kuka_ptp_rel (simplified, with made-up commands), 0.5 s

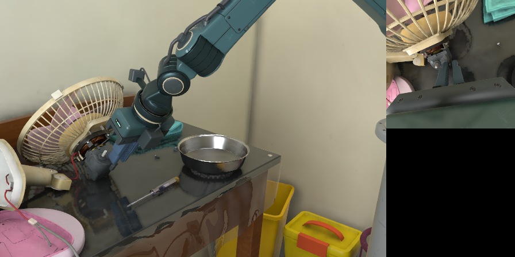R joints -14 51 91 29 14 52, 601 17 54, 44 -37 -82, -75 -66 -10, 11. Camera 537 856 426, -8 -93 -35, -100 7 4

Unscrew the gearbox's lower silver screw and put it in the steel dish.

PTP_REL {A1 0.01, A2 -0.08, A3 0.04, A4 -0.04, A5 0.00, A6 -0.03}
GRIP(0.0)
